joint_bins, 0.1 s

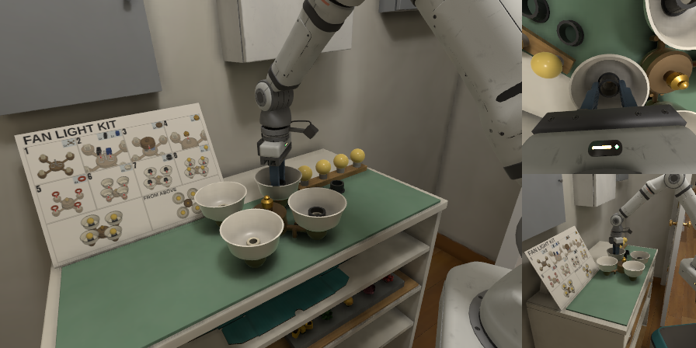R joints 24 33 103 0 44 -35, 552 -214 77, 1 0 -100, -19 98 0, 35. Torso joints 491. Base. Camera 216 378 429, 49 -76 -43, -85 -52 -7

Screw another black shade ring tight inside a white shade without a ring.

128 128 128 127 128 174 59 128 128 128 128
